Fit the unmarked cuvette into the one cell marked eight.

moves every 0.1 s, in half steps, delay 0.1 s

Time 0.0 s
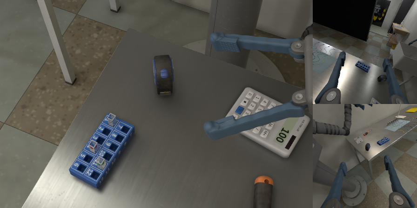C560 R454669471550549429417503444124e439706561 L514653341407535512511496599124e574694387

hold
L495504503501498497500
L487510510501492495500
L470520520506484490500
L456530531507476484500
L442540539511470479500
L436546545512466477500e477538539
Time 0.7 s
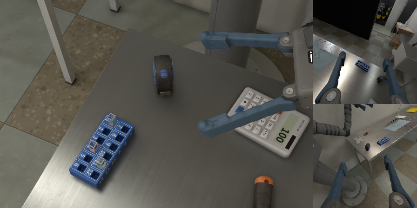C560 R454669471550549429417503444124e439705561 L511656343408539506504494600124e572697390

L432552547513462474500e481536539
L432556547511462475487e495532531
L432560547513462474500e496526525
L436562545513462474469e489522525
L438566544513460474500e477516528
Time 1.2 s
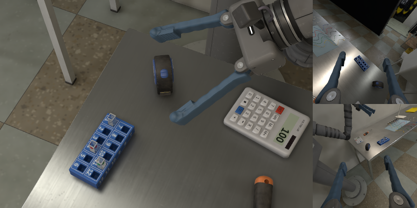C560 R454669471550549429417503444124e439705561 L498666353417554487477488597124e568704397

L439568543512460472465e466514529
L442572539512462472500e460510531
L444576535512462472481e458508532
L448580533513462474500e456508535
L451584531513460474480e455508538
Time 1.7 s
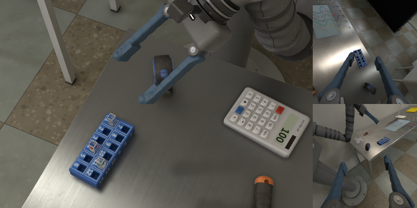C560 R454669471550549429417503444124e439705561 L486679361434570472450487586060e562706402

L455588526513460474500e453506539
L460590523512460472490e454506541
L466594518512462472500e456504540
L472596512510462473500e460502538
L479592508511464475500e465500532
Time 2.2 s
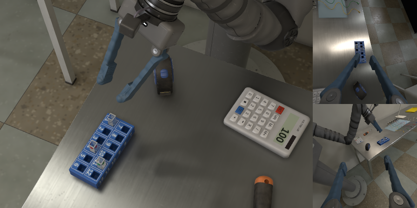C560 R454669471550549429417503444124e439705561 L477697366457583464427491567032e553708410

L486584504510468478500e471498526
L491566501507474484500
L495550499504484491500
L496534498501492495500
L499522498
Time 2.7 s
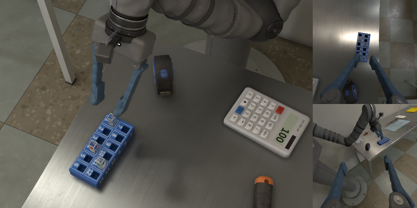C560 R454669471550549429417503444124e439705561 L474713367477590462414499550032e548708415

L499512498
L500506500
hold
hold
hold
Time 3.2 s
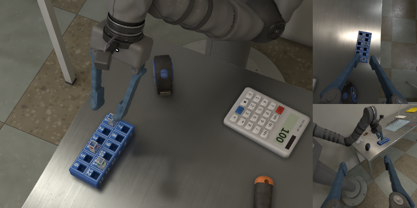C560 R454669471550549429417503444124e439705561 L473716367479590462413500549032e549708414

L500508500
L500516500
L502526499
L502534499
L502536499
L502536499
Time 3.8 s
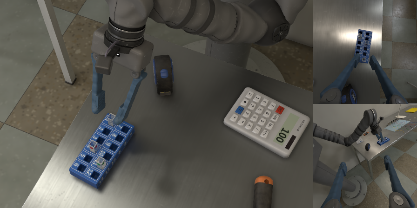C560 R454669471550549429417503444124e439706561 L474720366479590462413500549032e551709414

L500530500
L500524500
L500518500
L500512500
hold
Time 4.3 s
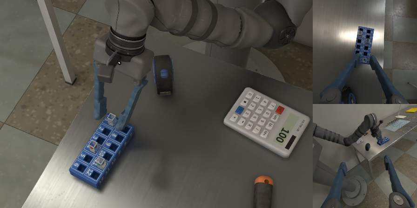C560 R454669471550549429417503444124e439706561 L474725366479590462413500549032e555710412

hold
hold
L500500500500500500468
hold
hold
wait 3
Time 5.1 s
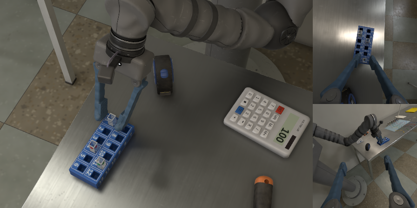C560 R454669471550549429417503444124e439705561 L474726366479590462413500549019e555711412

hold
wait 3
L500494500
L500488500
L498476501
L498470501
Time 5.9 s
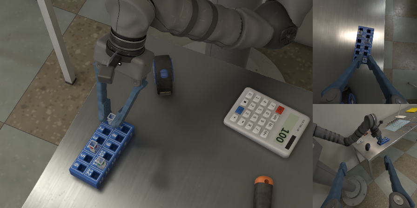C560 R454669471550549429417503444124e439705561 L474725366479590462413500549011e555711412

L500464500
L502464499
L503468494
L508476486
L512486472
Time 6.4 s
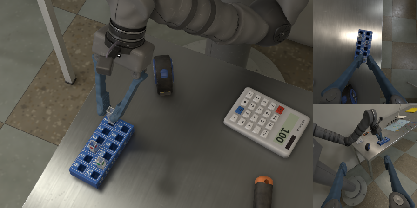C560 R454669471550549429417503444124e439705561 L474719366478590462413500550011e552709413

L515494463
L518500459
L516504465
L513508474
L507512484
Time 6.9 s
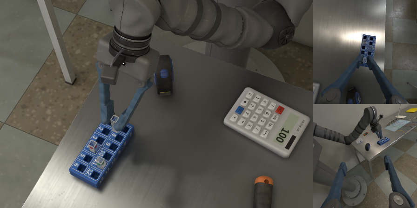C560 R454669471550549429417503444124e439705561 L476717360479590462413500549011e553707409

L505512492
L502510496
L500506500
hold
hold
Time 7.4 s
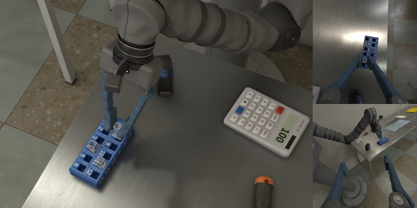C560 R454669471550549429417503444124e439706561 L477719358479590462413500549011e555707408

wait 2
L498504501499498498500
L498506501
L498508501
L498508501499498498500
L500510500
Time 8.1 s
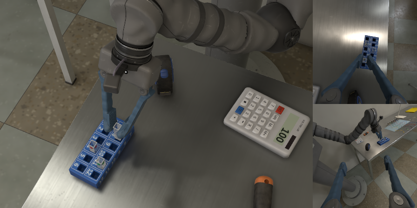C560 R454669471550549429417503444124e439705561 L477720358480590462413501549011e555707408

L500510500
L500510500
L500510500
hold
hold
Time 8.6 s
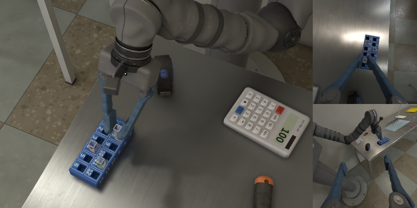C560 R454669471550549429417503444124e439705561 L477722358480590461412502548011e556708408

hold
hold
L500506500
L500510500
L500516500
L500516500
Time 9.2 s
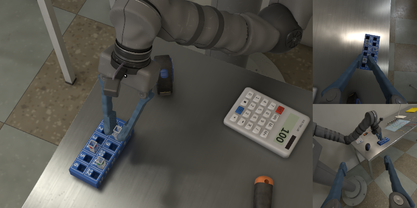C560 R454669471550549429417503444124e439705561 L477723358480590461412502548011e556708408

L502514499
L500512500
L500508500
L500506500
hold
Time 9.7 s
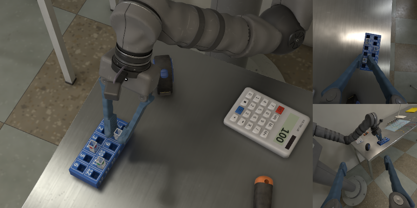C560 R454669471550549429417503444124e439705561 L477726358480590461412502548011e558709408

hold
L500502500500500500521
hold
hold
hold
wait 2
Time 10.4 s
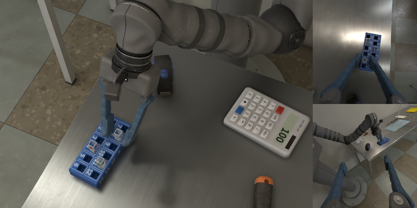C560 R454669471550549429417503444124e439705561 L477726358480590461412502548033e558709408

L500498500
L500492500
L500482500
L500470500
L501456502500500500506
L503436505
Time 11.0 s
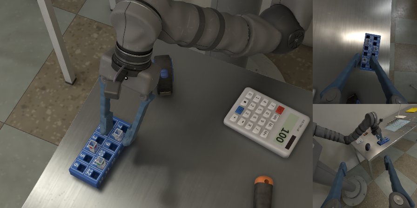C560 R454669471550549429417503444124e439705561 L477724358480590461412502548032e557708408

L505420513500500500540
L510418522e440490540
L513426530
L514430531e415496588
L516440530499500498508e399492616
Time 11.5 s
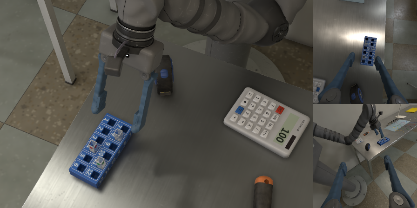C560 R454669471550549429417503444124e439705561 L479710361480590462413501548073e548706413

L514458524e415490604
L510482517
hold
L502500503499498498500
hold
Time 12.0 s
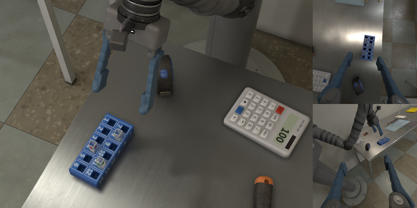C560 R454669471550549429417503444124e439705561 L481702365480590462413501549081e535705429

L500500500
hold
hold
hold
hold
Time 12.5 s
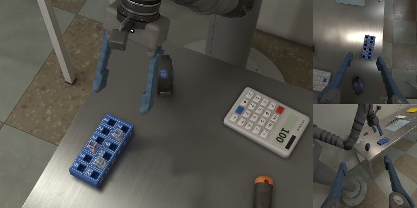C560 R454669471550549429417503444124e439705561 L481702365480590461412501548081e535705429

hold
hold
hold
hold
hold
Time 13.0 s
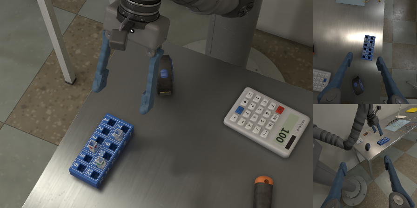C560 R454669471550549429417503444124e439705561 L481702365480590461412501548081e535705429

done
